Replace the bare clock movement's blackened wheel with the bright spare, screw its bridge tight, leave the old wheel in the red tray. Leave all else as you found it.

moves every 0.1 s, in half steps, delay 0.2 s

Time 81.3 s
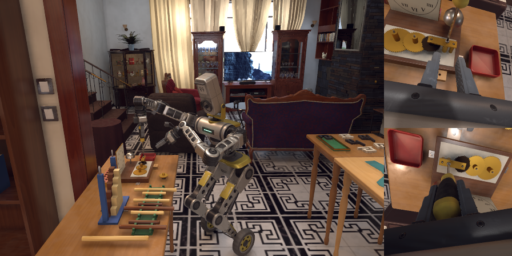C517 R422639667500600501540501408029e442608732 L444657666418558502503500600026e526652609

R499460501499508501500e520468495
R497440508493502504500e518468505
R488424525479500509500e506470547
R479410545463498516500 L499500501
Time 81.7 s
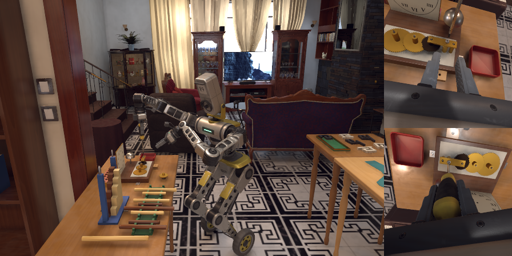C517 R422631668499600499535500406029e445603732 L444657666418558502503500600026e526652609

R475400557453498520500 L490506501499504501500
R475400560450498520500 L479514498499510501500
R473398562450496520500 L460524496500518500500
R473398562451496522500 L448532497500526500500
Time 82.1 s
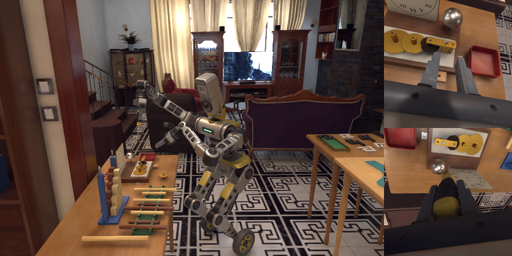C517 R417610679485593467538474411029e444599754 L442658666418557505507500600026e526654609

R475400560451498522500 L442538497500528500500
R478408555456498520500 L442536497500526500500
R484430541467498515500 L449534502500520500500
R491456525480498508500 L459530503500514500500
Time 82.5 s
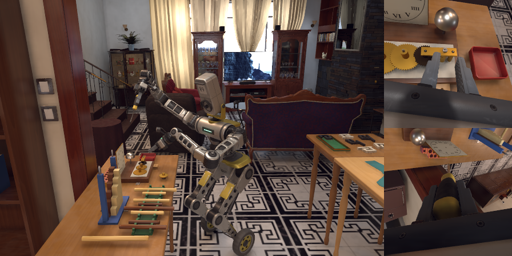C517 R411588693473572436547451426029e445603772 L430666666421558521526500597026e526657610

R494480511490500504500 L470524504500508500500
L477520505
R500500500500500500500 L486514505
L490508504
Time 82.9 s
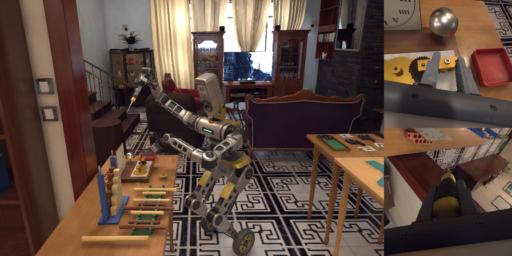C517 R410582696471564429549446431029e445604775 L422671667423558527533500594026e523659614

L496504501
R501500499
hold
hold
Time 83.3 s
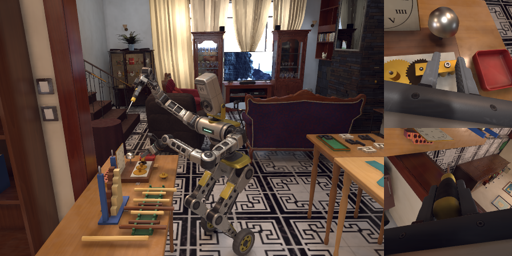C517 R410583696471564429549446431029e445604775 L421673667423558527533500594026e522660615

L499500501499500501475
hold
hold
hold
hold
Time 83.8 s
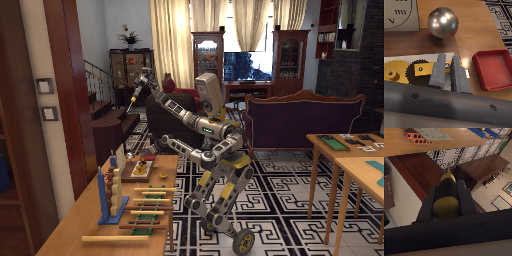C517 R410583696471564429549446431029e445604775 L421673667422557526533501595010e522660615

L500498500
L500496500
L500490500
L500484500
L506482500
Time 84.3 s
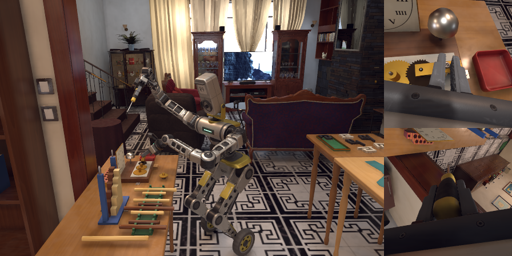C517 R410583696471564429549446431029e445604775 L421672667422557526533501595010e522659615

L533488491
L560496481
L570518486
L564538500501502499500
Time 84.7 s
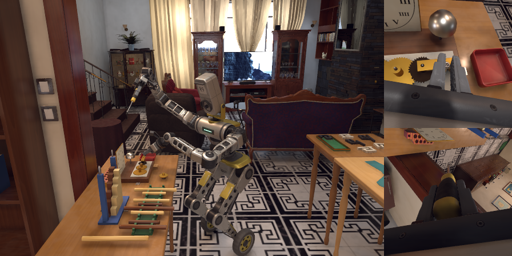C517 R410583696471564429549446431029e445604775 L428669665422557526532501595010e526659610

L549552508
L532556511
L515548507500500500500
L506532503
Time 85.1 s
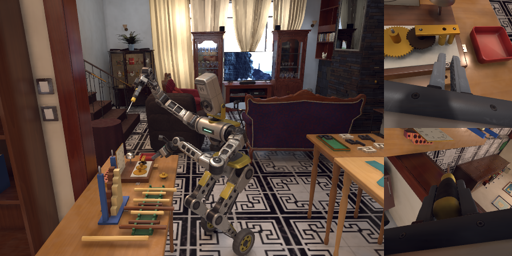C517 R410583696471564429549446431029e445604775 L439679666423557527533500594010e534667607

L501516501
hold
hold
hold
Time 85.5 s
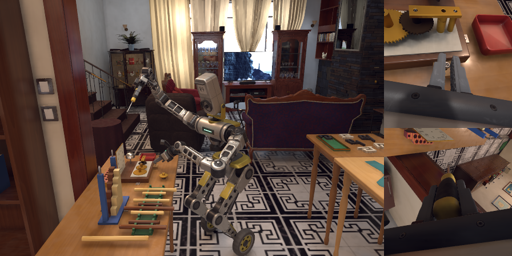C517 R410583696471564429549446431029e445604775 L439684667423557527533500594010e536669607

L499502499
L497504500
L499506501
L500506500
L500508500
L500510500
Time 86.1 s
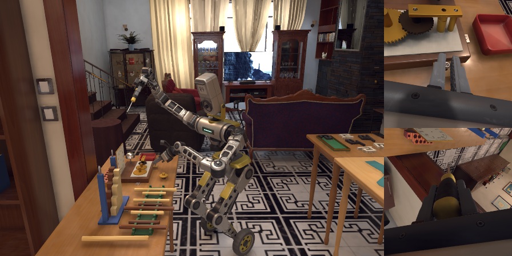C517 R410583696471564429549446431029e445604775 L439685667423557527533500594010e536670607

L500510500
L500508500
L501506499
hold
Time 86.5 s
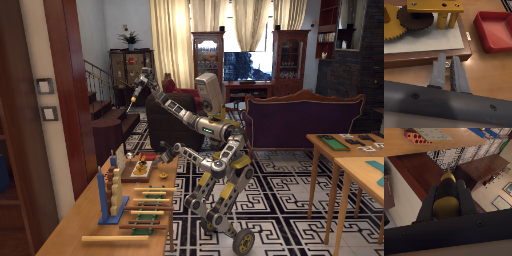C517 R410583696471564429549446431029e445604775 L439687667423557527533500594010e536671607

L500500500
hold
L500498500500500500514
hold
L500500500
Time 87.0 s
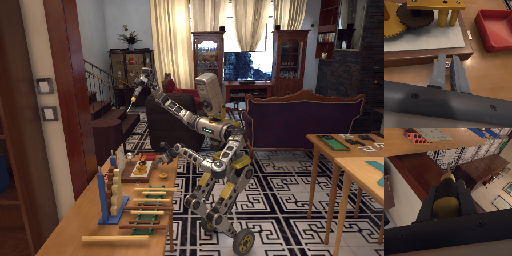C517 R410583696471564429549446431029e445604775 L439687667423557527533500594010e536671607

hold
L500498500
L500482500
L499464499500498500540
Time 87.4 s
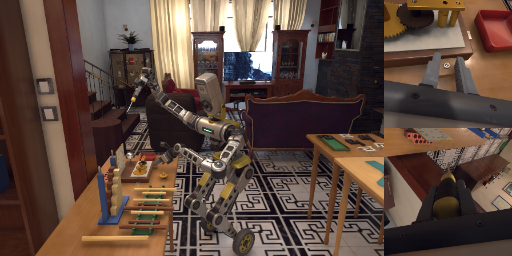C517 R410583696471564429549446431029e445604775 L439687667423557527533500594024e536671607

L489448494500484500540
L473440490500468500540
L455446491500460500528
L444460490500460500500
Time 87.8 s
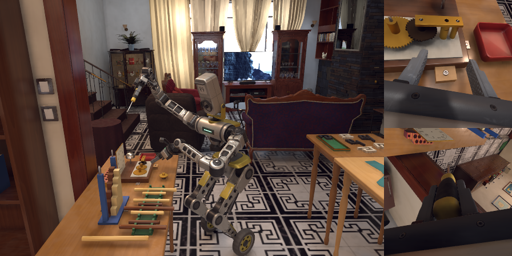C517 R410583696471564429549446431029e445604775 L436676665420557517521500598068e531667609

L438484493501474501500
L439506497
L458516499
L479514501
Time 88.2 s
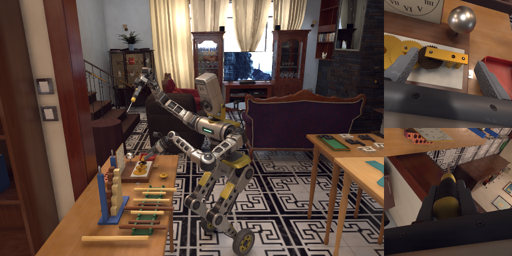C517 R410583696471564429549446431029e445604775 L423672664418557502502499600092e520663618

L493510501
hold
hold
hold
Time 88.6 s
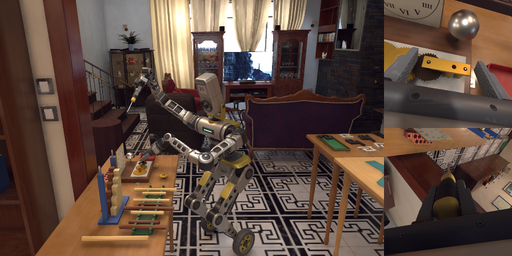C517 R410583696471564429549446431029e445604775 L420674664418557502502500600092e519664619

L501500501499498499460
L501500501499498499460
L501498501499500499460
L500500500500500500490
L500500500500500500490
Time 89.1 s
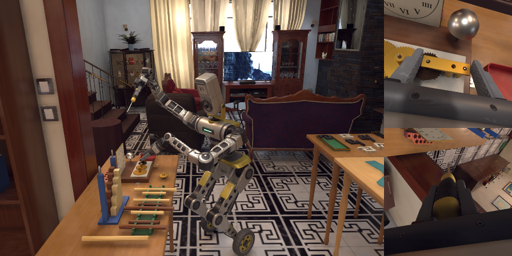C517 R410583696471564429549446431029e445604775 L421674664418558501501500600077e519664620

L500498500500500500490
L500494500
L500490500
L500482500
L506480500e500486494
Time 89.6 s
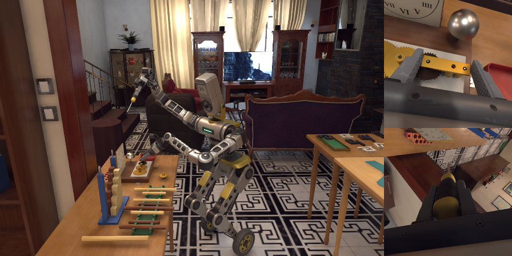C517 R410583696471564429549446431029e445604775 L421674664418558501501500600077e518663620

L534494495500506500500e522496474
L564514489500512500500
L578538486500514500500
L581552489500514500500
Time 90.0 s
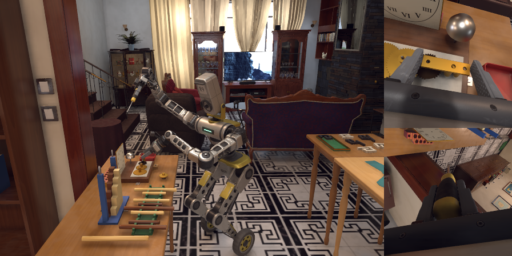C517 R410583696471564429549446431029e445604775 L426672664418558503504501600077e523663614

L578556489500514500500
L572552489500514500500
L554544493500512500500
L533536496
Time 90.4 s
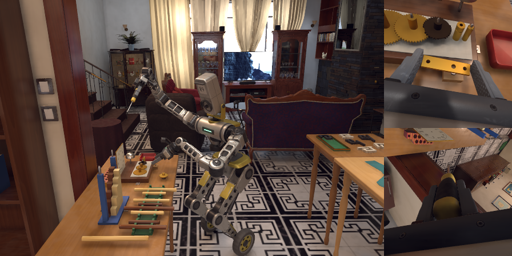C517 R410583696471564429549446431029e445604775 L443682661419557512515501599077e540671605

L516530499
L506524500500502500500
L500516500
L499510499
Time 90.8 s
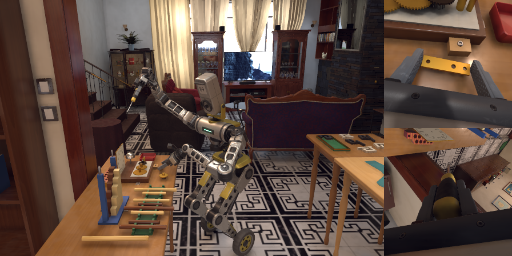C517 R410583696471564429549446431029e445604775 L449690660419557515519501598077e546675604

hold
hold
hold
L500500500500500500515
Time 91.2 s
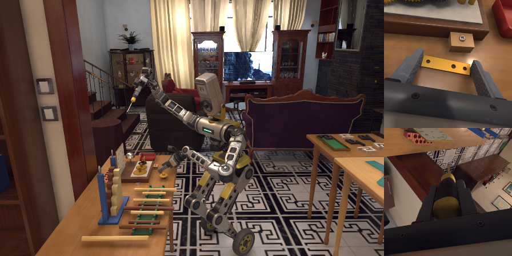C517 R410583696471564429549446431029e445604775 L449692660419557516520501598077e546675604

hold
hold
hold
L499488499
L497466497
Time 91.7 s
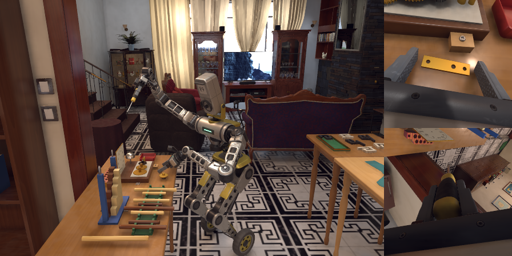C517 R410583696471564429549446431029e445604775 L449692660419557516520501598092e546675604

L473446492500500500460e469462497
L434438486500500500460e445448506
L411436483500500500460e435450518
L413440484500500500475
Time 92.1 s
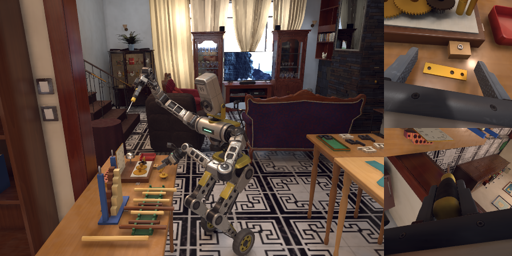C517 R410583696471564429549446431029e445604775 L445683659419557516519501598069e539668604

L427462490
L448492497
L463512502
L470520504
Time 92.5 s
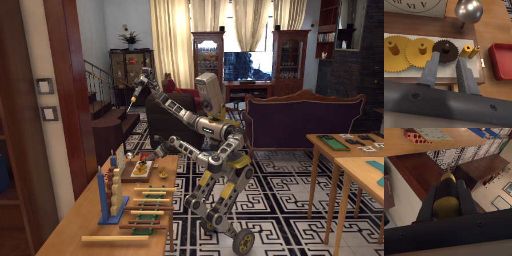C517 R410583696471564429549446431029e445604775 L427673656420557516520501598029e528662609

L476518504
L484512504
L491508503
hold
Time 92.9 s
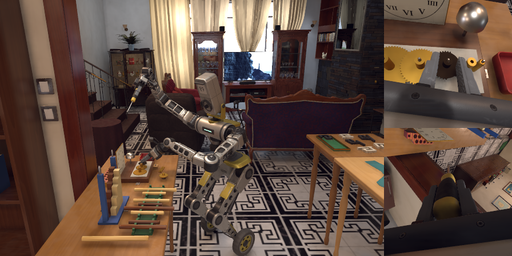C517 R410583696471564429549446431029e445604775 L421677657420557516520501598029e525663612

hold
hold
L500500500501500499472
hold
L500498500
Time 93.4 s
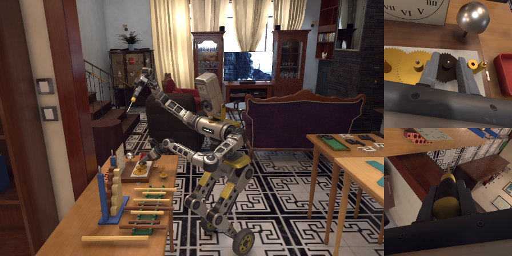C517 R410583696471564429549446431029e445604775 L420678657420557516520501598029e525663613

hold
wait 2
L500492500
L500484500
L500472500
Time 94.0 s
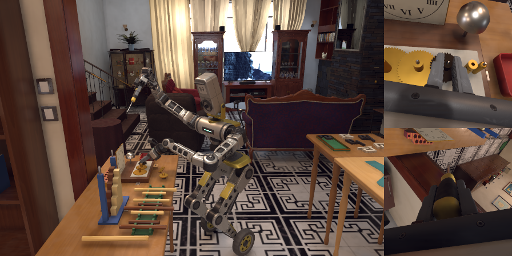C517 R410583696471564429549446431029e445604775 L420677657420558516520500598014e525663613

L500464500
L500458500
L500456500
L500462500
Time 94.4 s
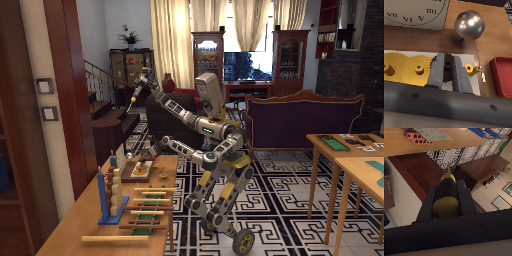C517 R410583696471564429549446431029e445604775 L420671657420558516520500598014e524659613

L500472506
L502476537500508500500
L504480574500516500500
L504500593500520500500
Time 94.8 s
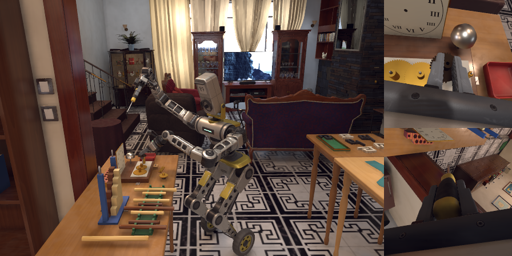C517 R410583696471564429549446431029e445604775 L420664658420558517520500598014e521655614

L505526601500522500500
L505540601501522501500
L506542599501522501500
L505536592500522500500
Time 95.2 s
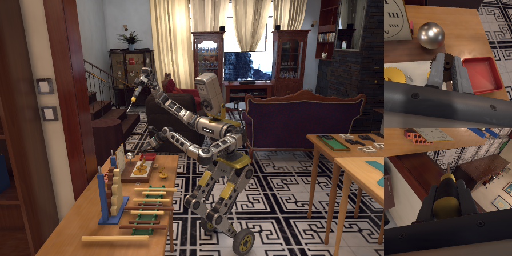C517 R410583696471564429549446431029e445604775 L421666679424558529535500594014e516657621

L504526582500520500500
L504518562500514500500
L503510541500508500500
L502502520500504500500
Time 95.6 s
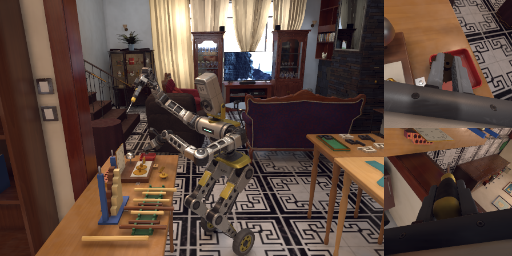C517 R410583696471564429549446431029e445604775 L422673698429558540549500587014e511661629

hold
hold
hold
L500500500
L497510500
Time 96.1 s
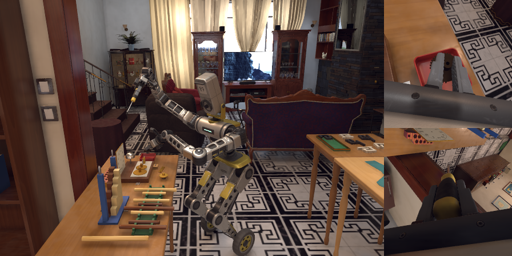C517 R410583696471564429549446431029e445604775 L422674702430558542551500586014e511661630

L493526504501502501500
L491538505
L497544503
L500538500
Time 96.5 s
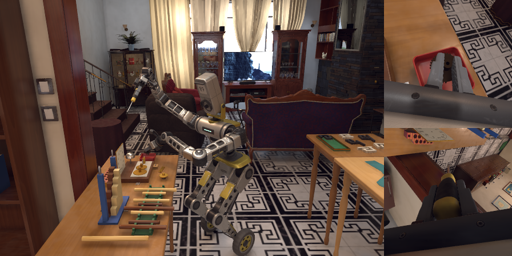C517 R410583696471564429549446431029e445604775 L421679703430557543552500585014e511663631

L500526500
L500512500
hold
hold
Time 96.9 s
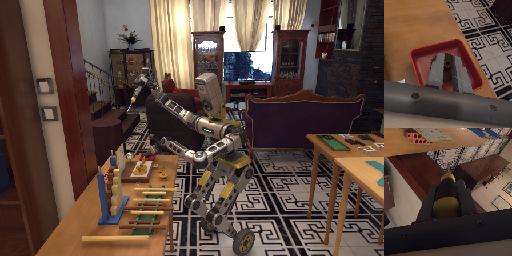C517 R410583696471564429549446431029e445604775 L421685703430557543552500585014e512667631

hold
L500500500500500500520
hold
hold
hold
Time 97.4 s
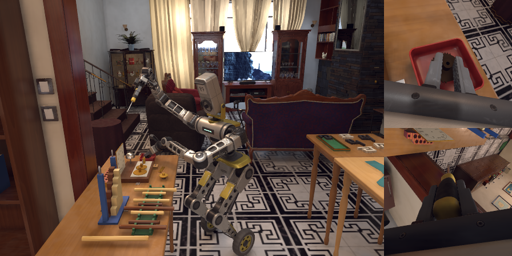C517 R410583696471564429549446431029e445604775 L421685703430557543552500585034e512667631

L503490497
L509474495
L519466474500494500500
L532472438500484500500e527488450
